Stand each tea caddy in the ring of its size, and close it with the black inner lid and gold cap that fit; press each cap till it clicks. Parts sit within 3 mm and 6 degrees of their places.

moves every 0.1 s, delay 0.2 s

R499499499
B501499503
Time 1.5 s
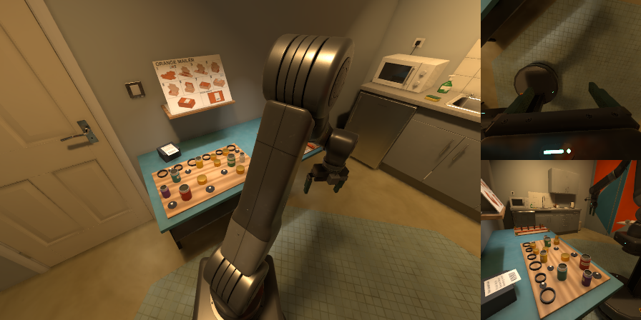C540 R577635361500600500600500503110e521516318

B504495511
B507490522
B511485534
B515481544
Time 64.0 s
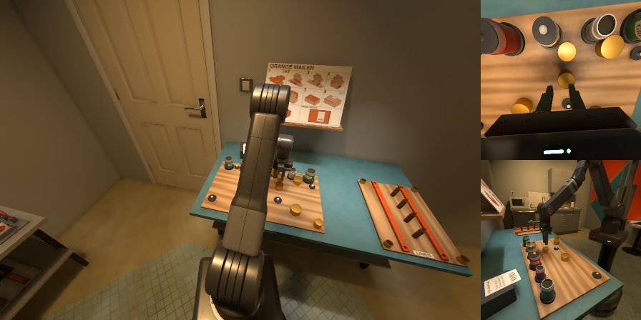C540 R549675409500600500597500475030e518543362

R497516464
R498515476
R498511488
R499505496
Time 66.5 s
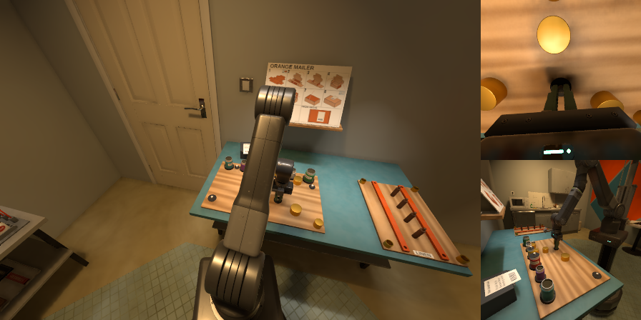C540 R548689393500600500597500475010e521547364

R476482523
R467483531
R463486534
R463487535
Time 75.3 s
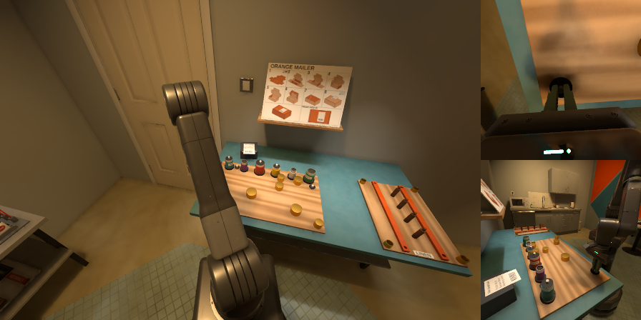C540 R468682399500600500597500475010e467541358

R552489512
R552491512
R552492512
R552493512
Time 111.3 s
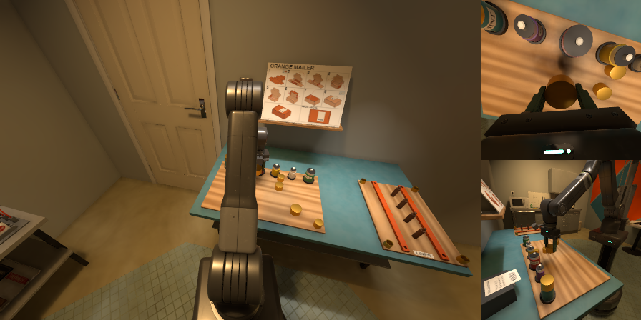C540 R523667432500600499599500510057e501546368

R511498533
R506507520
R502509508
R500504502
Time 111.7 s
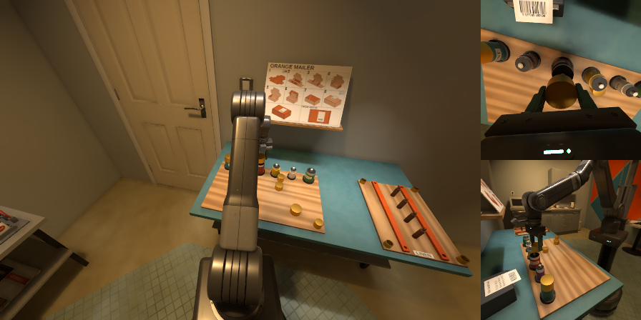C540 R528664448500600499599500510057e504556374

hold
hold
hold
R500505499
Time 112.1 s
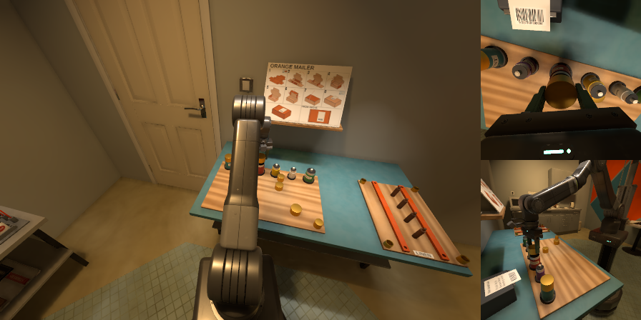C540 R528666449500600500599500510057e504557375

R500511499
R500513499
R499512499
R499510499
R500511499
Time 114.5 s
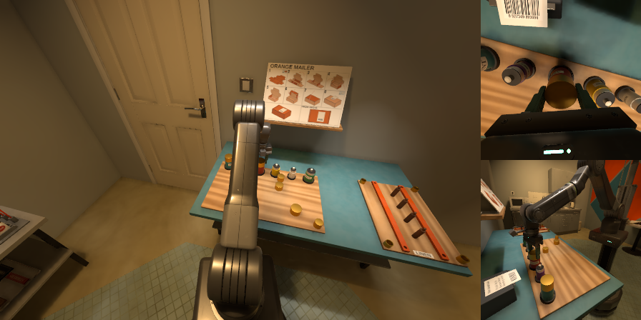C540 R529675449500600500599500510071e504562378

R499497499
R499493499
R500484499
R502472498
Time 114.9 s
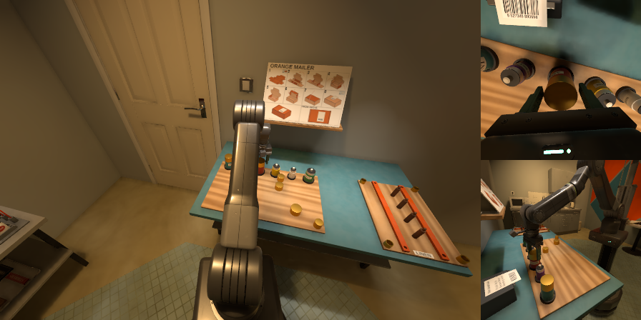C540 R528674449500600500599500510071e504561378

R504461497
R510461493
R518472489
R526491485
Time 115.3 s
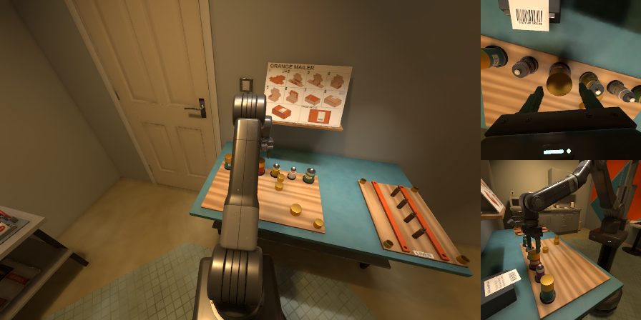C540 R531660448500600500599500510071e505553372

R532511482
R535525479
R535530479
R533531480
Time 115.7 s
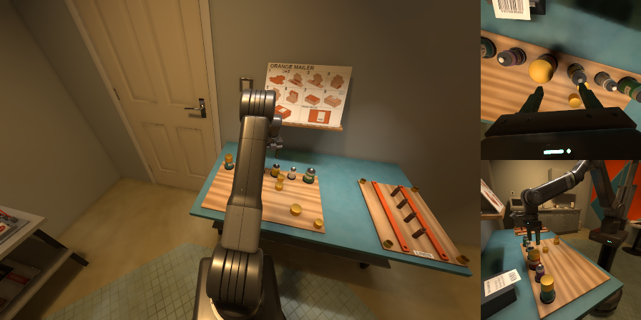C540 R544663440500600500599500510071e512552370

R531532481
R524529485
R515524490
R507515495
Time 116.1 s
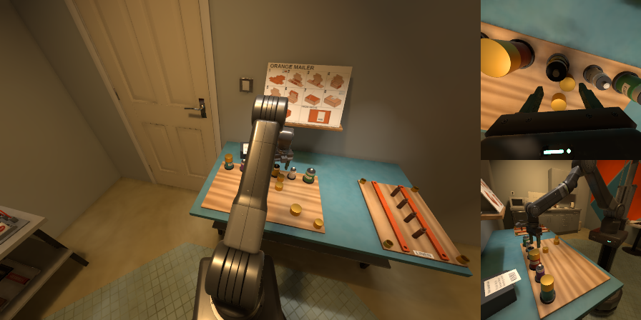C540 R557677433499600500599501510071e521557372

R502506497
hold
hold
hold
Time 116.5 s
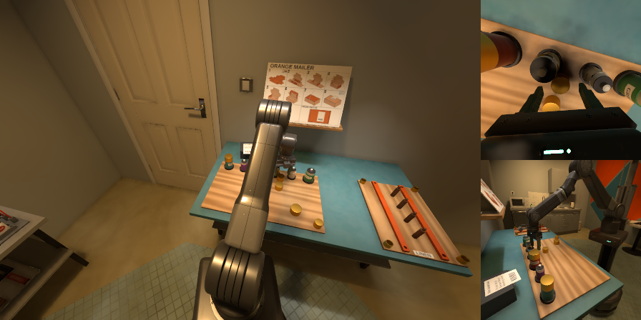C540 R559681431500600500599500510071e523560373

hold
hold
R498498500
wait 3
R499499499500500500489
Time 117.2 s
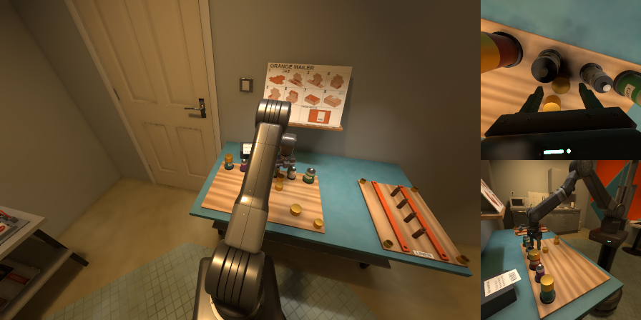C540 R559681432500600500599500510071e523560373

hold
hold
hold
hold
hold
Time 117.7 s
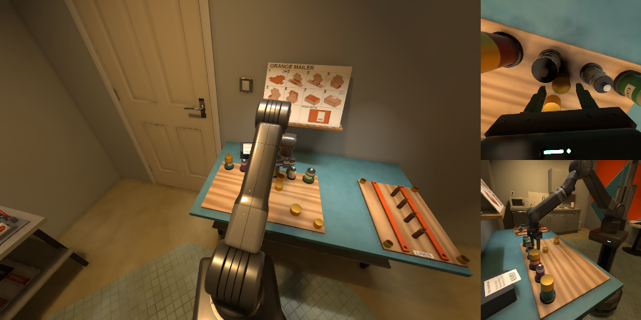C540 R559681432500600500599500510060e523560373

R500504499
R500511499
R500516499
R499518499
R499515499
R499510499
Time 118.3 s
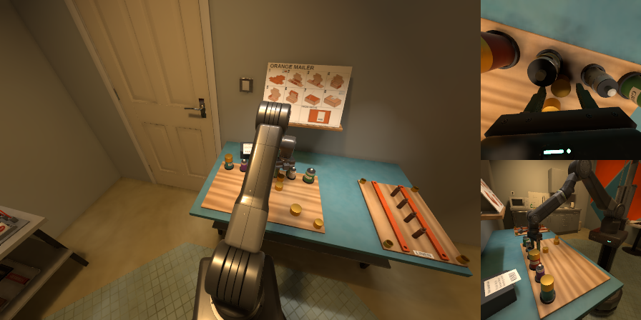C540 R559687432500600500599500510060e523564375

R499505499
hold
hold
hold
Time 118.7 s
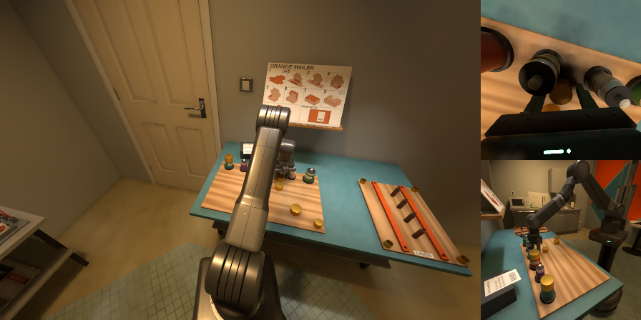C540 R559691431500600500599500510060e524566376

R500499499500500500460
R500499499500500500460
R499499499500500500460
hold
R499499500500500500460
R500499499500500499490
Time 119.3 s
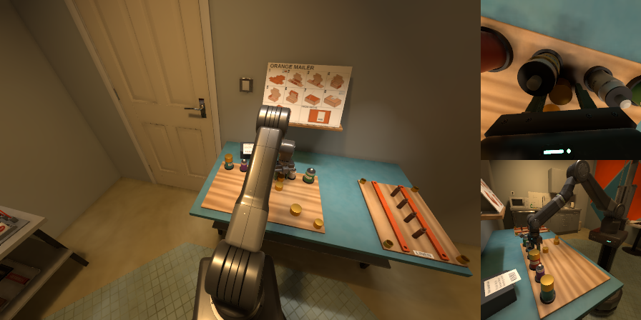C540 R559691431499600500599501510041e524566376

R499493499500500499490
R499483499500500500490
R499470500
R498458500
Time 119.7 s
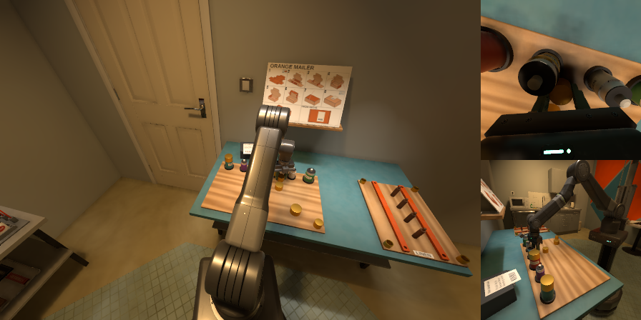C540 R559689431500600500599500510041e523564375

R494451501
R490448503
R484450506
R477457509
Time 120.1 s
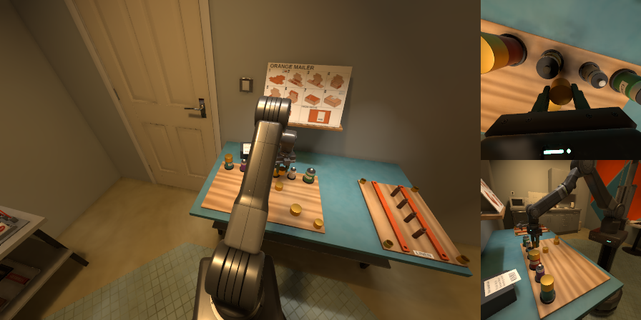C540 R557670432500600500599500510041e520552369

R467472512
R458490516
R452504519
R451510519
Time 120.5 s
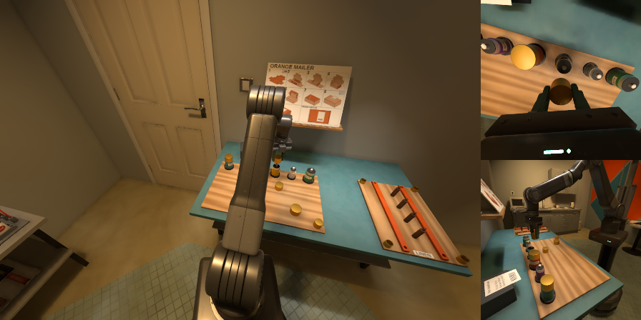C540 R546655437500600500599500510041e511547367

R451510519
R452510519
R452512519
R454514518
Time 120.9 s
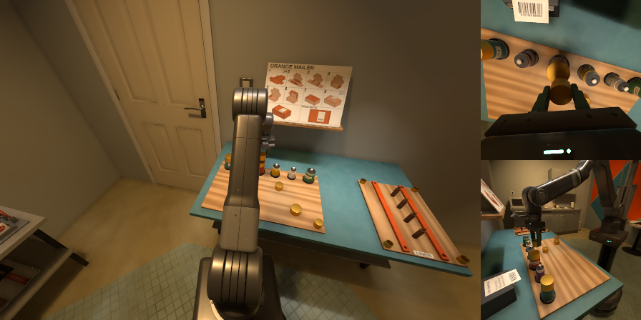C540 R525659446500600499599500510041e500552372

R461515515
R473514510
R485509505
hold
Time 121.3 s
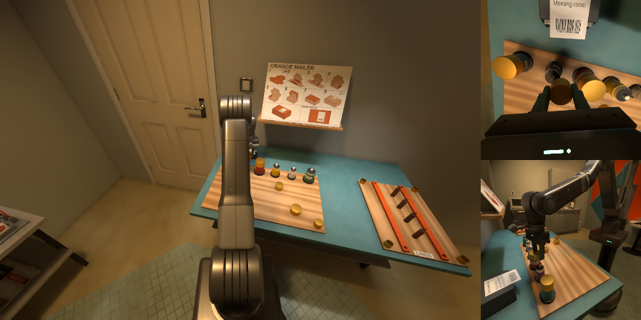C540 R507666454500600499599500510041e492559377

hold
R501499499
hold
hold
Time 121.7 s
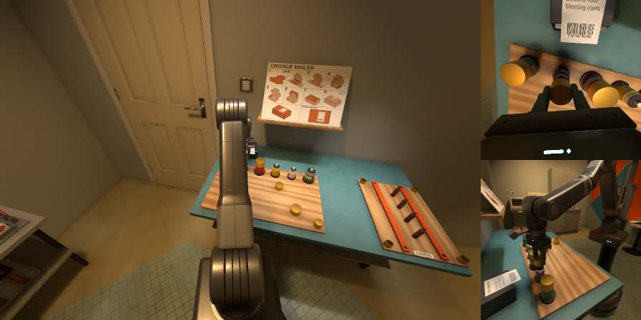C540 R504668455500600500599500510041e491559377

hold
R501499499
hold
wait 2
R500506499
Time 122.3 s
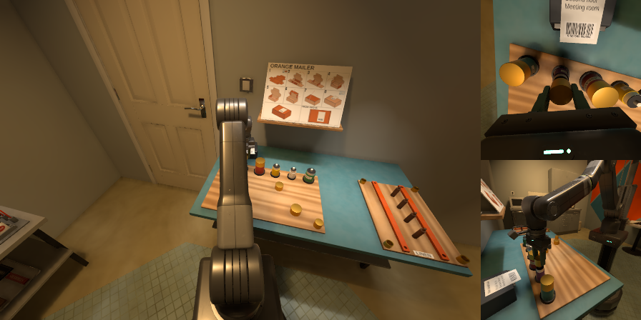C540 R505668455500600500599500510041e491560377

R500513499
R500515499
R500512499
R500510499
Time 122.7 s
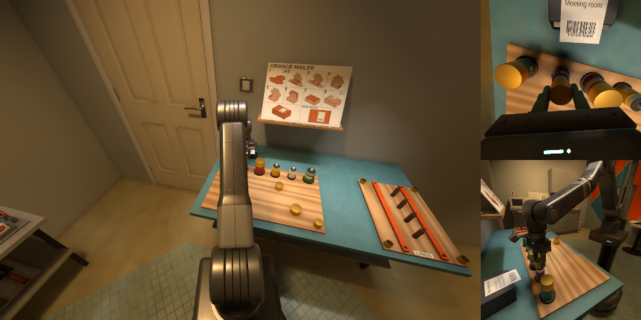C540 R505672455500600500599500510041e491562379

R500511499
R500512499
R500512499
R500510499
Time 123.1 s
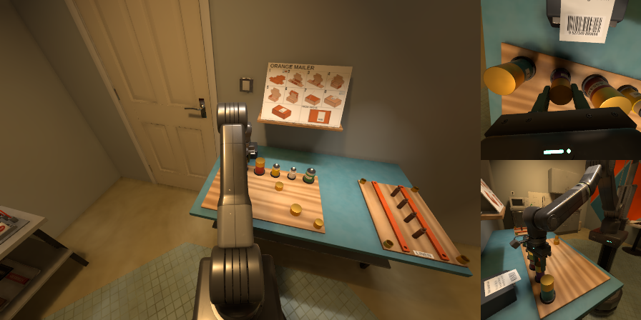C540 R505677455500600500599500510041e491565380

hold
R500507499
R500503498
hold
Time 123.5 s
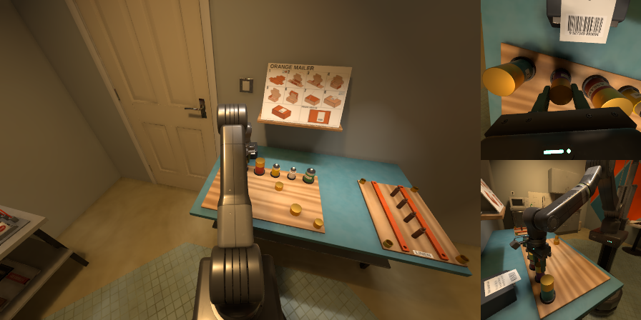C540 R505677456500600500599500510041e491565381

hold
R500503498500500500523
hold
hold
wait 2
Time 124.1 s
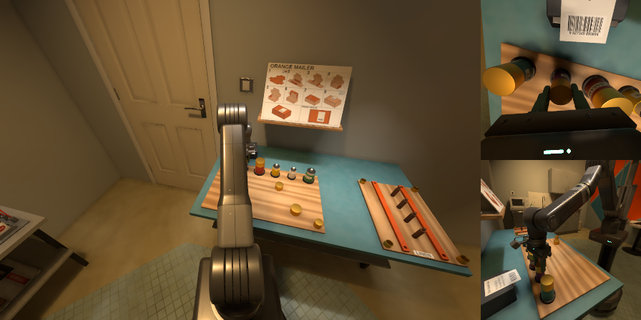C540 R505677455500600500599500510049e491565380

hold
R500496499
R501487499
R502477498
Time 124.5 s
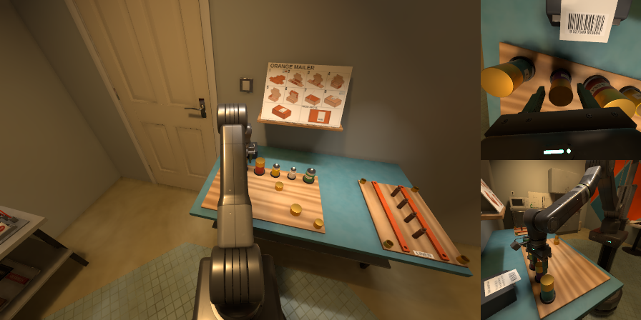C540 R505678455500600500599500510064e491565380

R508466493
R516461487
R527469478
R536484470
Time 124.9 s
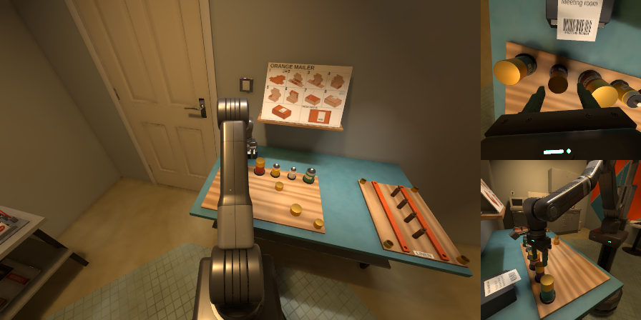C540 R508664452500600500599500510064e493556375

R541498467
R541507467
R540514467
R539517467
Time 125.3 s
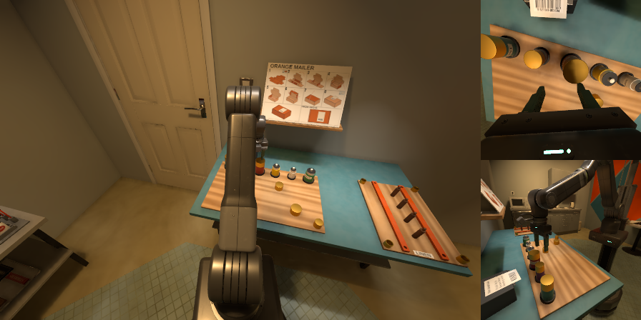C540 R525662439499600500599501510064e502547368

R539520467
R539521468
R537522469
R534523471
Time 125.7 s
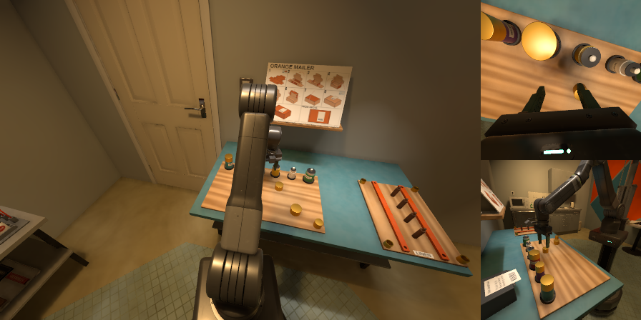C540 R542671425499600500599501510064e512546366

R525521479
R515517487
R506509494
hold
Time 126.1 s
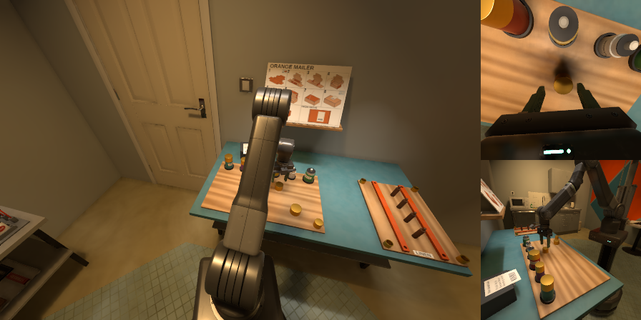C540 R553680415499600500599501510064e520550367

hold
hold
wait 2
R498499500
hold
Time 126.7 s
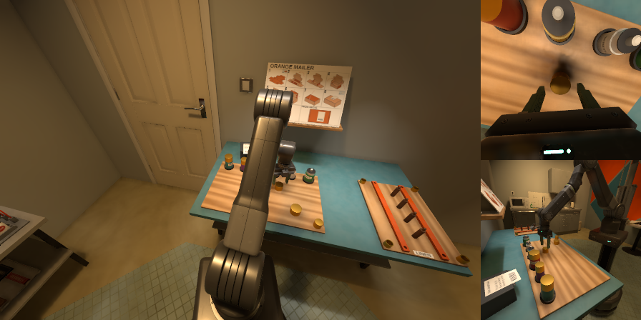C540 R554681415500600500599500510064e521550367

hold
hold
R500507498
R500515498
R499518499
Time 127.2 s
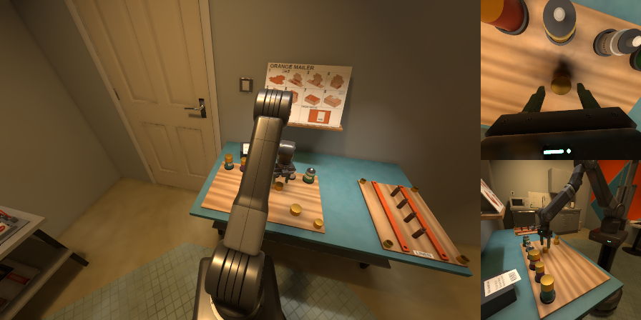C540 R553681415500600500599500510064e521551367

R499517499
R499513499
R500508499
hold
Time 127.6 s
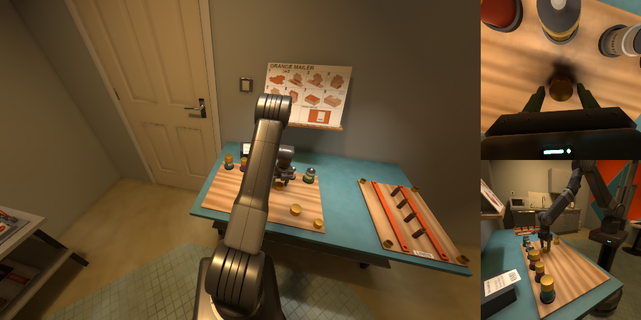C540 R553689415500600500599500510064e522556371

R499500499
hold
hold
R500499500500500500460
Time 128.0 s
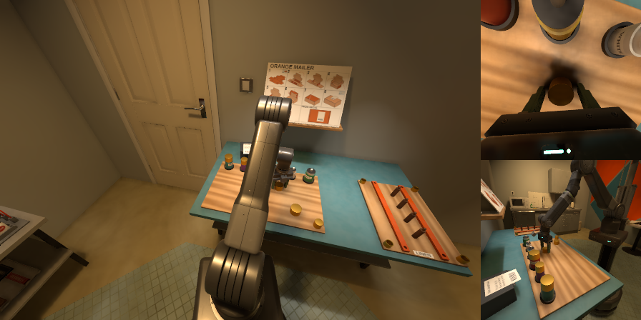C540 R553691415500600500599500510064e522556371

R500499500500500500460
R499499499500500500460
R499499499
R499499499500500500460
R500499499500500500490
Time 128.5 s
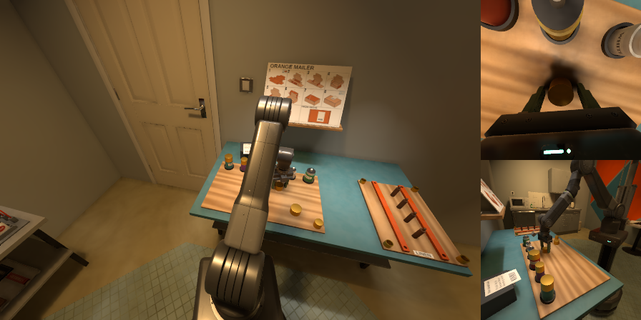C540 R553691415500600500599500510045e522556371

R500498499500500500490
R499491500500500500490
R499482501
R499470504
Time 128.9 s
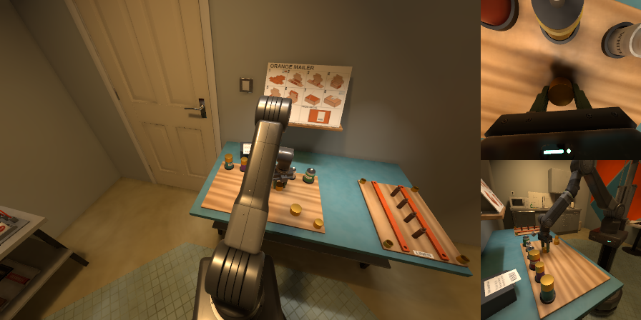C540 R553690415499600499599501510045e522555370

R499462509
R498460518
R498463526
R498470534
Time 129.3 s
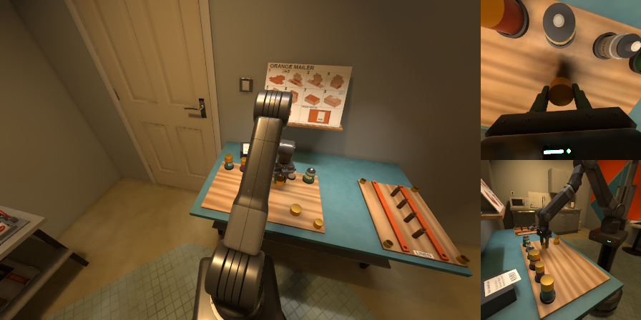C540 R553677418500600500599501510045e519548366

R498476539
R498486539
R498495535
R498504523
